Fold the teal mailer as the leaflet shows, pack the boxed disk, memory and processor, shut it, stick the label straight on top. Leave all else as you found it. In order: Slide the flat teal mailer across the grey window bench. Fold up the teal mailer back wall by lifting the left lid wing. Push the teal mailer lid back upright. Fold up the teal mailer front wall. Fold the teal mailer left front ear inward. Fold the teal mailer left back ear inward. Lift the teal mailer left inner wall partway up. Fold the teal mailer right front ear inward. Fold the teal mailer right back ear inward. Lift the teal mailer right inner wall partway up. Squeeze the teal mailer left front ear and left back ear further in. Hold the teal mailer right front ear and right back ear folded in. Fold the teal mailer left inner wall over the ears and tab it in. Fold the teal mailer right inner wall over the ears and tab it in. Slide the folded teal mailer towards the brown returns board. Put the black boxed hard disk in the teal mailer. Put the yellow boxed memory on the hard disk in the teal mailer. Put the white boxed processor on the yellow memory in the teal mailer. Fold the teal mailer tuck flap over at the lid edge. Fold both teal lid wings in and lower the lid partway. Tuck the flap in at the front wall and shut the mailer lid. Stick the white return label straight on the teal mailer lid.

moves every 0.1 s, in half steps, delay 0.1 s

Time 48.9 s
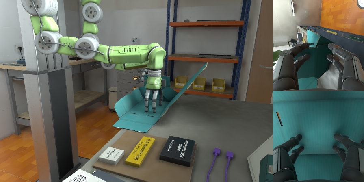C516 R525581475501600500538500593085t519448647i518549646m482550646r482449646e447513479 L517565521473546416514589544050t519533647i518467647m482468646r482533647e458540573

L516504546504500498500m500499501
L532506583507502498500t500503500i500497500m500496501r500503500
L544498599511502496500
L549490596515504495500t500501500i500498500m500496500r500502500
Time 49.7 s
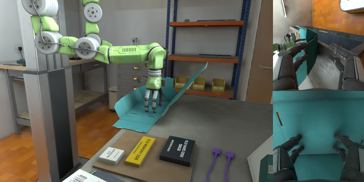C516 R525581475501600500538500593085t519448647i518549646m482550646r482449646e447513479 L532562547473560425521580556059t519538647i518463647m482462647r482537647e473524580

R484482497 L561432487540504484500t500505500i500494500m500495500r500506500
R478438494 L549438471540504484500t500502500i500498500m500498500r500502500
R477396490i500501500m500501500 L517452446537502485500t500505500i500494500m500494500r500506500
R468386485t500499500i500501500m500502500r500499500 L487468423537500485500t500502500i500498500m500498500r500502500
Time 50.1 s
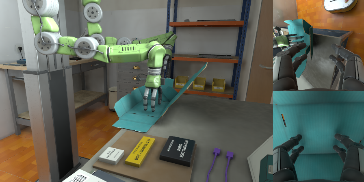C516 R523574474500600500538500593088t519448647i518552647m482551646r482448647e444510479 L546549547478582448531557576068t519542647i518459647m482458647r482541647e483510574

R444412467499500502500t500497500i500503500m500504500r500497500 L468482406538500483500t500505500i500494500m500494500r500506500
R420444449496500502500t500499500i500502500m500502500r500498500 L463486396538500483500t500502500i500498500m500498500r500502500
R406474437493498505500t500496500i500505500m500505500r500495500 L463490394537500485500t500506500i500494500m500494500r500506500
R404486433493498505500t500499500i500501500m500501500r500498500e437550488 L463494394536500486500t500502500i500497500m500498500r500503500e467456437
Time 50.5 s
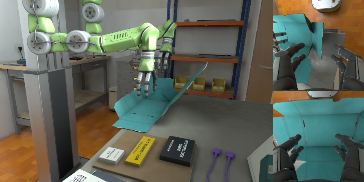C516 R513559469500600498538502592092t519446647i518554647m482554646r482446647e436506478 L542546531487594469535534587076t519546647i518454647m482454647r482546647e478511564

R403492432495500506500t500495500i500505500m500505500r500495500e440560490 L463498394536500486500t500506500i500494500m500494500r500506500
R402492433493500505500t500499500i500501500m500501500r500499500e436544495 L464506395534502485500t500502500i500498500m500498500r500502500e487476460
R396492439490500505500t500494500i500506500m500506500r500494500 L464526400523500488500t500504500i500496500m500496500r500504500
R393494450487500502500t500499500i500501500m500501500r500499500 L465548406514500493500t500502500
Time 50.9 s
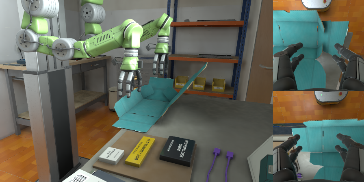C516 R491557454498600493538507592099t519443647i518557647m482557646r482442647e418516476 L534546507498600496538504592086t519551647i518449647m482449647r482551647e472505548

R389502460482500500500t500494500i500506500m500506500r500494500 L469570420
R391514467479500497500t500498500i500501500m500501500r500499500 L474584432
R411544471477500493500t500494500i500506500m500507500r500494500 L484600457
R441572470477500490500t500490500i500510500m500511500r500490500 L493608481
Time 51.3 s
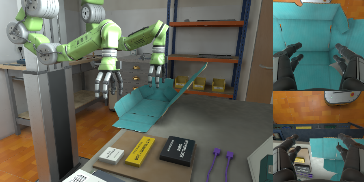C516 R472558446500598483539516591108t519438647i518562647m482562647r482438647e403521480 L529558492499600501538499593090t519553647i518447647m482447647r482553647e472510541

R469560478485500493500t500493501i500512500m500512500r500489500 L498602496
R489524491493500496500t500493500m500507500 L500584503
R498502499 L502562504
Rr500499500 L499544504
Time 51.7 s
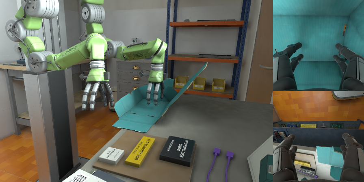C516 R465569441505596472540524589126t519427647i518574647m482574647r482426647e392530484 L528580489499600501538500593090t519553647i518447647m482447647r482553647e471520541

L499524504
Lr500499500
hold
R503500500
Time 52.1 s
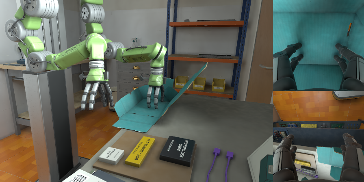C516 R464568441505596472540524588126t519426647i518574647m482574647r482426647e392530484 L528581488501600499538501593090t519553647i518447646m482447647r482554646e471520541

Lm500499500r500498501
hold
R503500500
R504500498
hold
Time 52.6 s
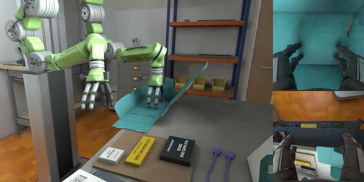C516 R464568441505596472540524588126t519426647i518574647m482574647r482426647e392530484 L528581488501600499538501593090t519553647i518447646m482447647r482554646e471520541

Lr500497501
Lt499499500
hold
R507512492498500496500
R519532474494500482500 Lm500499500
R536540465493498475500 Li500501501
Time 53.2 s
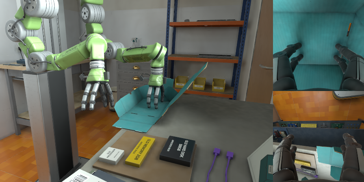C516 R465569440506596471540524588126t519426647i518574647m482574647r482426647e392530484 L528581489501600499538500593090t518553647i518447646m482447647r482554646e471520541

R554526465496498478500 Lr500497502
R569510478504496483500
R576504494513494491500 Lr500496502
R576504513520494496500 Lt501500500
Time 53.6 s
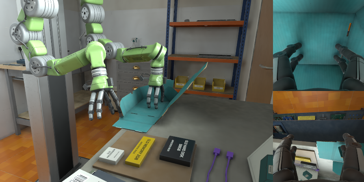C516 R475575434520593470542519589126t519426647i518574647m482574647r482426647e395535483 L528581488501600499538500593090t518553647i518447646m482447647r482554647e471520541

R573502529523496504500
R568502540525496511500 Lm500501500
R564498548524496515500
R548498542519496514500 Lr500495501
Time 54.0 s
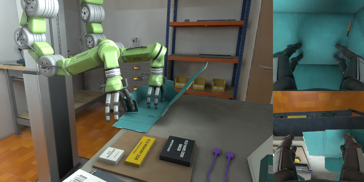C516 R489575439519597486539506592126t519426647i518574647m482573647r482426647e409533477 L528581488501600500538500593090t519553647i518447646m482447647r482554647e471520541

R526498525512498508500i500504498
R505498488505500504500i500505497r500501500
R488494437502500504500i500505497
R481488399502500504500t500501500i500502499m500499500 Lr500495501
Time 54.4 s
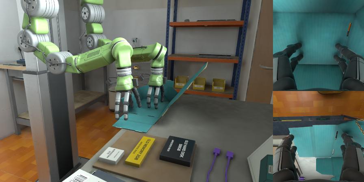C516 R495575444512599495537500593126t519426647i518572648m482574647r482426647e418529474 L528581489501600500538500593090t519553647i518447646m482447647r482554647e471520541

R482488384503500505500 L496524505
R505490393t500502501i500496502m500497501r500503501 Lr500495501
R546492410498500499500t500506502i500490503m500491503r500509503
R584496433495500493500t500501500i500498501m500498501r500502501
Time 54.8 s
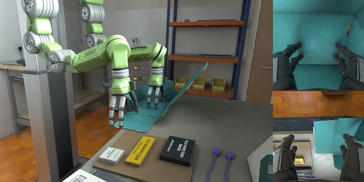C516 R493573423509600497537499593126t519427647i518573647m482572647r482427647e424526465 L528581488501600499538500593090t519553647i518447646m482447647r482554646e471520541

R604498447494500492500t500504501i500494502m500494502r500506502 Lr500494501
R610500455494500492500t500497499i500502499m500503499r500497499
R612500456494500489500t500502501i500496501m500496501r500504501 Lm500499500
R612500462495502488500t500498499i500504498m500504498r500496498
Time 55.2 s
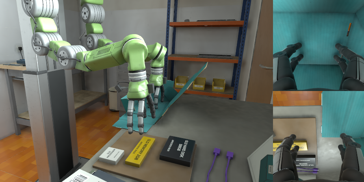C516 R514572409514599495537500593122t519430648i518568649m482568649r482432649e444518453 L528581488501600499538500593090t519553647i518447646m482447647r482554646e471520541

R610500474493502486500t500503500i500498500m500498500r500503500
R584500501494500489500t500500498i500502498m500503498r500498498
R530504542497500492500t500505500i500494501m500494501r500506501 Li500501502
R478506565498500493500t500500499i500502498m500503498r500497498 Lr500493502
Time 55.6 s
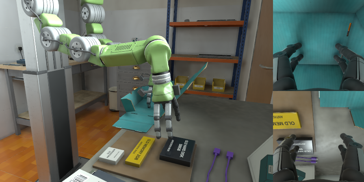C516 R532572405520598492538499593120t519431648i518567648m482567648r482433648e453512449 L528581488501600499538500593090t519553647i518447646m482447646r482554646e471520541

R444504562500498494500t500502500i500499500m500499500r500501500
R437504554503498497500t500509501i500488502m500488502r500512502e432552542
R442510558508498497500t500520502i500472503m500471503r500529503e437546536 Li500502501r500493501
R454516569511496496500t500522502i500470502m500469502r500531502
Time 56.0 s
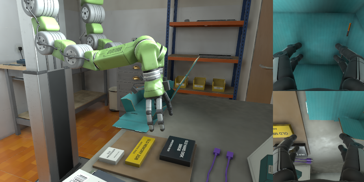C516 R522573418524597493537497593104t519438648i518559649m482560649r482440649e439524459 L528581489501600499538501593090t519553647i518447647m482447647r482554647e471520541

R469510576510496495500t500526499i500464496m500463497r500537496
R483510581508496497500t500514498i500482496m500481496r500519496
R499508584506498500500t500482498i500531496m500526497r500474497
R506504569503500503500i500546496
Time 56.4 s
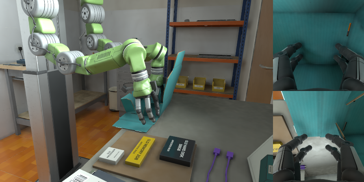C516 R517575433528596500535490593044t519464648i518524647m482525648r482475647e431528467 L528581489500600499538501593090t519553647i518447647m482447647r482554646e471520541

R505502536i500546493 Li500502500
Ri500515496m500517497 Lr500492501
Ri500497501m500513497
Rt500502499i500487503m500507497r500501499
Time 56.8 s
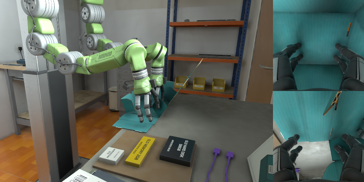C516 R517575440526596500535490593113t519440647i518569644m482557647r482442647e431528468 L528581489501600499538500593090t519553647i518446646m482447646r482554646e471520541

R502502501r500502500 Lm500501500
Lr500492502
Rm500502499
Rm500501500
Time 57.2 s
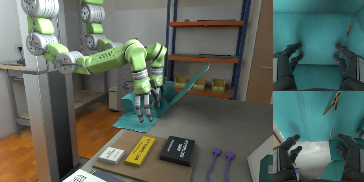C516 R517575440526596500535490593099t519443646i518558646m482560645r482443647e431528468 L528581489501600500538500593090t519553647i518447646m482447646r482554646e471520541

Li500503502
Rm500500501
R492498491504498501500t500501500i500499500m500497501 Lm500500501
R473498474510498501500t500505501i500491501m500489502r500507501 Lr500491501
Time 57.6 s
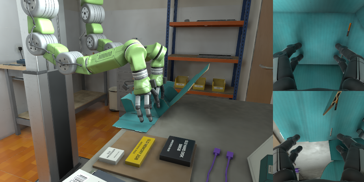C516 R517575440526596502535489593098t519443646i518557646m482559646r482443647e431528468 L528581489501600499538500593090t519553647i518447647m482447647r482554647e471520541

R454496458516498500500t500513501i500480501m500478501r500519501
R445496450517496499500t500523499i500465497m500464497r500535497
R445494450517496499500t500523498i500468495m500467495r500533495 Lm500500499
R444498452518496500500t500495500i500511500m500511500r500490499
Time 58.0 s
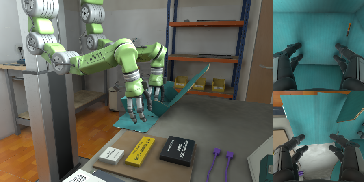C516 R508574432527596512533480592055t519461647i518532646m482531646r482468647e427528465 L528581489501600499538500593090t519553647i518446647m482447647r482553647e471520541

R446496453521498500500t500488501i500520502m500521502r500480501
R443496456527502497500
R442496463531504495500t500504500i500500499m500501500r500499500 Li500504501
R441498470535506493500t500502500i500501500m500501500r500499500
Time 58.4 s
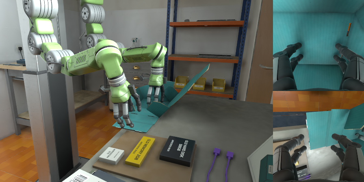C516 R496573423529592527532464588075t519454647i518545647m482545647r482455647e423526459 L528581489501600499538500593090t519553647i518446647m482447646r482553647e471520541

R441498473536508495500t500503500i500498500m500498500r500502500 Lm500500501
R442498476536510495500
R443498477538510493500i500498500m500498500r500502500
R443500477538510493500t500506499i500490499m500490499r500510499
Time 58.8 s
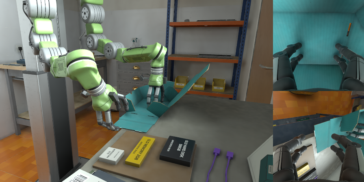C516 R484572418536580548534441573069t519457647i518543647m482543647r482457647e419523453 L528581488501600499538500593090t519553647i518447647m482447647r482554646e471520541

R447506478536508492500t500504500i500496500m500496500r500504500 Lr500490502
R453516481535508493500t500508499i500490499m500490499r500510499 Lm500501500
R465538488531506492500t500501500i500499500m500499500r500501500
R486564498523502491500t500503500i500495500m500495500r500505500 Lr500490501
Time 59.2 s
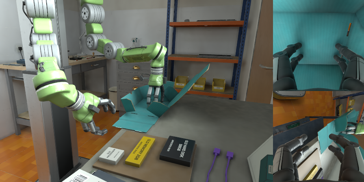C516 R473573415544563564534423553055t519464646i518535646m482535646r482465646e416520445 L528581488501600499538500593090t519553647i518447647m482447647r482554647e471520541

R502586504516500490500t500508498i500488498m500488498r500511498
R510594506513500491500t500501500i500499500m500499500r500500501 Li500503501r500489501
R509580508511502494500t500501501r500498501
R506544505t500498501m500505501
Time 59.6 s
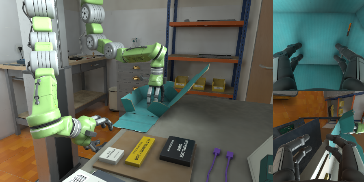C516 R473592416548549573528413541048t519467646i518530646m482531646r482469646e418526434 L528581488501600499538500593090t519553647i518447647m482447647r482554647e471520541

hold
hold
Lm500501500
R506504511 Lr500489501
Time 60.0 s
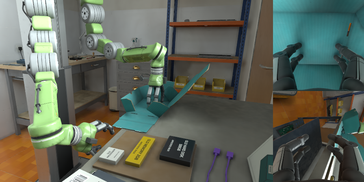C516 R474593416548550572528413541050t519467647i518533646m482533646r482467647e418527434 L528581488501600499538500593090t519553647i518447647m482447647r482554647e471520541

R517512536 Lm500501499
R527510555 Lr500488501
R527496558503500497500
R522472545508498494500 Lm500499500
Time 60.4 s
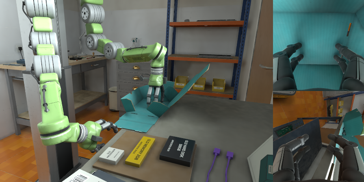C516 R477594424549549572528413541050t519467647i518533646m482527645r482467647e417530442 L528581488501600499538500593088t519553647i518449646m482448646r482553646e471520541

R517452538511496494500m500506501 Li500501501m500499501
R517438533510494495500m500510502 Li500496501
R517434536507492495500m500510502 Li500494501
R520436538504488498500m500507502e506482518 Li500492501
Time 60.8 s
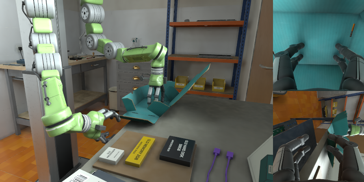C516 R480582430550541576522409535050t519467647i518533646m482534646r482467647e417527445 L529581488501600499538500593083t519553647i518453646m482447647r482551646e471520541

R520438541503486500500m500504501 Li500492501
R523444544502486501500 Li500492501r500492501
R525452551499488502500m500500501 Li500491500r500493501
R527462558499490502500m500499500 Li500490500r500494501
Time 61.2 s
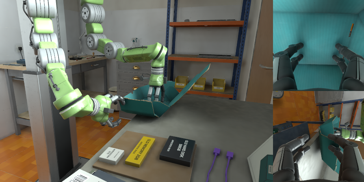C516 R484571439543541580519409536050t519467647i518533646m482536647r482467647e418523451 L529581489501600499538500593085t519553647i518452646m482447647r482550646e471520541

R527470563499492502500 Li500489500
R526478565499496502500m500499499 Li500488500r500495501
R524486561497498500500 Li500487500r500496502
R521494552496500502500
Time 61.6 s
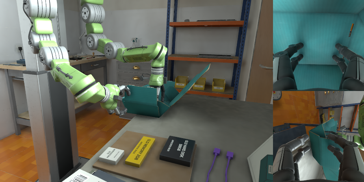C516 R489566450540543581519410538050t519467647i518533646m482534647r482467647e418523457 L529581489501600499538500593085t519553647i518452646m482447647r482550646e471520541

R517498544495500503500 Li500486500r500497502
R512500532495500503500 Li500488499r500497501
R507502517m500499500 Lr500498501
hold
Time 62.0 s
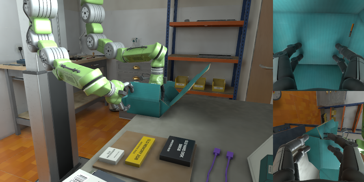C516 R492565458539547579521412542050t519467647i518533646m482534646r482467647e416524463 L529581488501600500538500592095t519553647i518442647m482447647r482551647e471520540

Lr500498501
Li500505500
R502500501m500498500 Li500509501
Rm500498501 Lr500497501
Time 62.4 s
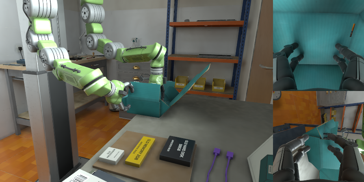C516 R492565458539546580521411542050t519467647i518533646m482534646r482467647e416524463 L528581488502600500538500592097t519553647i518440646m482448646r482552647e471520541

Li500507501m500498500
Li500508501r500497501
Li500509501m500497500
Lt499500500i500510501r500497501
R493502483497500500500m500499500r500499500 Li500510501m500496501
R479506442495500503500 Li500510501
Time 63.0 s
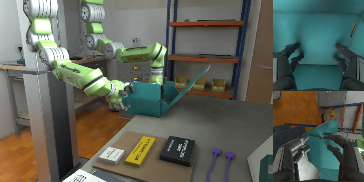C516 R491566457539547579520412542050t519467647i518533646m482533647r482467647e416524463 L528581488502600499538500593093t518553647i518444646m482449646r482553647e471520541

R468504406490500505500t500497500i500504500m500503499r500496500 Li500510501m500496501
R465494391486498507500r500497500 Li500509501m500495500
R477478395479496509500t500497500m500505499r500497500
R498462411473494513500m500503500
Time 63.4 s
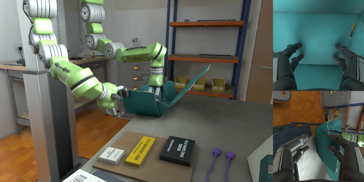C516 R485566439537553576523415548055t519464647i518536646m482535646r482464647e418520455 L528581488501600499538500593090t518553647i518447646m482448647r482553647e471520541

R521450433466494515500t500502500i500497500m500496500r500504500 Lt501500500
R544442461462496517500t500507499i500491499m500490499r500510499 Lm500496500r500497501
R557442483460496518500t500501500i500499500m500499500r500501500 Li500506501
R558446497462496517500t500501500i500500501m500501500r500499500
